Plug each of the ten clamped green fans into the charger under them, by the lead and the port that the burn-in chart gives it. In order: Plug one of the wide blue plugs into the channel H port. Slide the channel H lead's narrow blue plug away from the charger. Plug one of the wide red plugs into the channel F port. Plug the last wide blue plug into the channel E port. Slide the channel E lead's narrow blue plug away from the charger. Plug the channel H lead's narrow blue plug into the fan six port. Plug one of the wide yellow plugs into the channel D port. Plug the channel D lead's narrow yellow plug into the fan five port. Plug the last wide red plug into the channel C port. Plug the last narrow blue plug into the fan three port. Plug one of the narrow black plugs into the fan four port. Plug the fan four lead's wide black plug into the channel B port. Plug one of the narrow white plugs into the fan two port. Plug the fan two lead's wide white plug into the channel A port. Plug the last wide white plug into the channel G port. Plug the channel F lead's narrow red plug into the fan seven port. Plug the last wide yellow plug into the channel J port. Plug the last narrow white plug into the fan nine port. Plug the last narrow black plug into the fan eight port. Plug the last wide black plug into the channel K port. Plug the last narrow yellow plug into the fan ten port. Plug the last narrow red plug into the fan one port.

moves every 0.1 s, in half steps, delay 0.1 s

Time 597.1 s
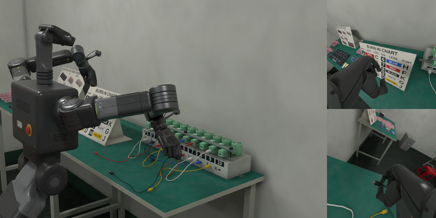C514 R510655667518598509547499412002t518534606i519557608m507545563r490543556l478542551e496579612 L404610818527596489496490401014t517473607i517433608m507457574r490460566l478460559e314580782

R524488615512492482500t501509496i502491495
R526490615511492484500e492498594
R530496616509490483500e487504595
R537506611509490483500e484512593
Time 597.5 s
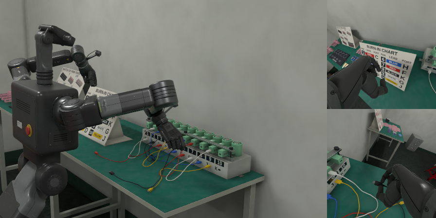C514 R515653691528594517552500415002t518534606i519557608m507545563r490543556l478542551e496578631 L404610818527596489496490401014t517473607i517433608m507457574r490460566l478460559e314580782

R547516605507490485500 Le498492498
R556528588505492487500
R559534575502492490500
R553538553502494492500
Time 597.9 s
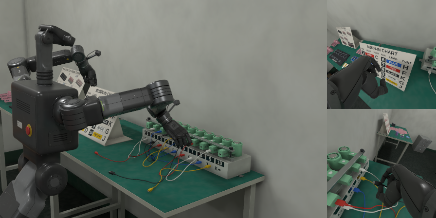C514 R525657711536591522557497418002t518534606i519557608m507545563r490543556l478542551e492582649 L404610819527596489495490401014t517473607i517433608m507457574r490460566l478460559e314579781

R545532541501494494500
R537526530
R530520522
R522514512
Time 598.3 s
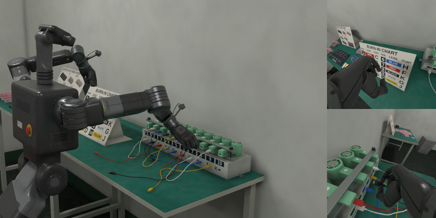C514 R533663720538590523559496419002t518534606i519557608m507545563r490543556l478542551e489590658 L404610818527596489496490401014t517473607i517433608m507457574r490460566l478460559e314579781

R517510507t501507497i501492496e496524507
Rt500505498i500494497
Rt500504498i500495497
Rm500499501r500500501l501500501
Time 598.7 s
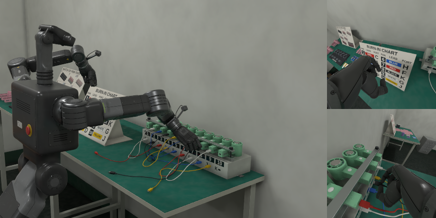C514 R536665722538590523559496420002t518534606i518557608m507545563r490543556l478542551e488594660 L404610818527596489496490401014t517473607i517433608m507457574r490460566l478460559e314580781

hold
R500498498
hold
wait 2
R506496499502496500500
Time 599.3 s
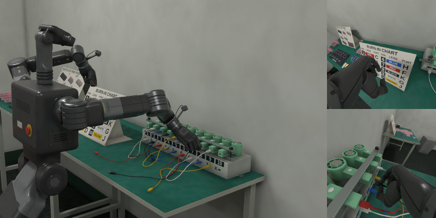C514 R536665722538589523559496420002t518534606i518557608m507544563r490543557l478542552e488594660 L404610818527596489496490401014t517473607i517433608m507457574r490460566l478460559e314580781

R512496500502494502500
R514496503
R508498502
R504498503
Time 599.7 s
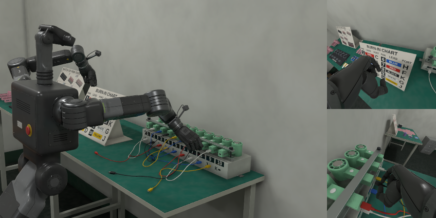C514 R538665722536590525561497421002t518534606i518557608m507544563r490543557l478542552e489594660 L404610818527596489496490401014t517473607i517433608m507457574r490460566l478460559e314579781

R504496501
hold
Rm500500501l500499500
Rt501505498i501494497
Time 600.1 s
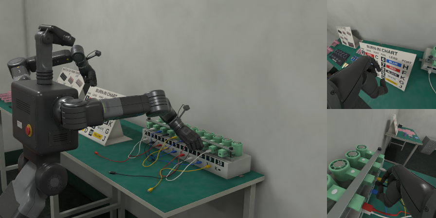C514 R538665723536590525561497421002t517534606i518557608m507544563r490543557l478542552e488594660 L404610818527596489496490401014t517473607i517433608m507457574r490460566l478460559e314579781

Rt501506497i501493496m500501500r500500499
Rt501507497i501492496l500501499
Rt502511495i503489494m500500499l501500500
Rt502515492i503485490
R502498500
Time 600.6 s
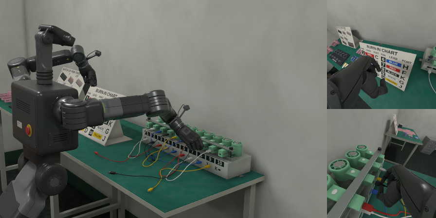C514 R539665723536590525561497421002t518534606i519557608m507545564r490543556l478542551e488594660 L404610818527596489496490401014t517473607i517433608m507457574r490460566l478460559e314579781

Rt502515492i500484490l500501500
R504500501t503514493i501485491
R506500501502502500500t503515492i502484490
R508498502502504500500
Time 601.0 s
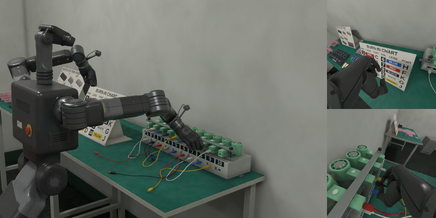C514 R539665723536590525561497421001t517534606i518557609m507545563r490543556l478542551e488594661 L404610818527596489496490401014t517473607i517433608m507457574r490460566l478460559e314579781

R507498504500504500500
R507498505t504515492i503484489
R506498503500502500500
hold
